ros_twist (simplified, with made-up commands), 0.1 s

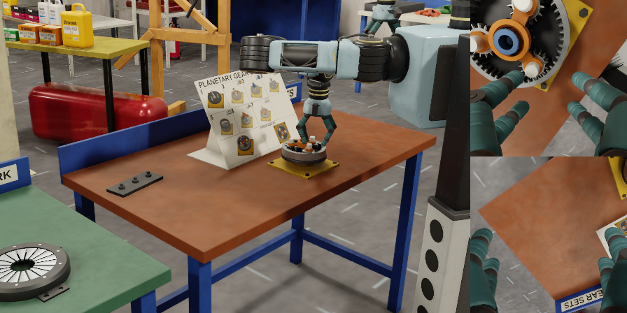R 565 -79 363, 0 0 -100, 0 100 0, 112, tips 19 -66 131, 19 66 131, -19 66 131, -19 -66 131. L 380 224 117, 0 0 -100, -56 -83 0, 49, tips 19 31 131, 19 -34 133, -19 -30 131, -19 30 131. Base. Camera -1178 924 723, 89 -25 -37, -27 -96 1

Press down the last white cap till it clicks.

right_twist: {linear: {x: -0.003, y: 0.001, z: 0.002}, angular: {x: 0.00, y: 0.00, z: 0.00}}
right_gripper: {position: 0.112}
right_thumb: {thumb_x: 0.000, thumb_y: 0.000, thumb_z: 0.000}
right_index: {index_x: 0.000, index_y: 0.000, index_z: 0.000}
right_middle: {middle_x: 0.000, middle_y: 0.000, middle_z: 0.000}
right_ring: {ring_x: 0.000, ring_y: 0.000, ring_z: 0.000}
left_twist: {linear: {x: 0.085, y: -0.056, z: 0.180}, angular: {x: 0.00, y: 0.00, z: 0.00}}
left_gripper: {position: 0.071}
left_thumb: {thumb_x: 0.000, thumb_y: 0.000, thumb_z: 0.000}
left_index: {index_x: 0.000, index_y: 0.000, index_z: 0.000}
left_middle: {middle_x: 0.000, middle_y: 0.000, middle_z: 0.000}
left_ring: {ring_x: 0.000, ring_y: 0.000, ring_z: 0.000}
cmd_vel: {linear: {x: 0.000, y: 0.000}, angular: {z: 0.00}}
